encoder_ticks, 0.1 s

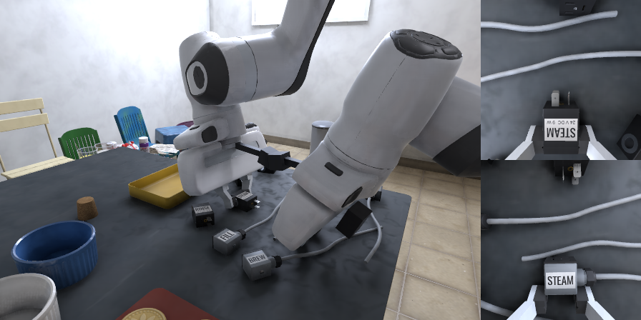R joints 54 34 -3 114 -41 24 89, 462 133 16, 37 -1 -93, 0 -100 0, 27. L joints 16 39 5 99 4 60 -160, 617 124 15, -32 -1 -95, -3 100 0, 30. Camera 276 493 269, 63 -70 -34, -74 -67 1
2662,2434,2017,3344,1577,2322,3061,27,2234,2493,2109,3172,2098,2727,229,30

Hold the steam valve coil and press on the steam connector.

2662,2434,2017,3345,1577,2322,3061,16,2234,2494,2109,3172,2098,2727,228,19
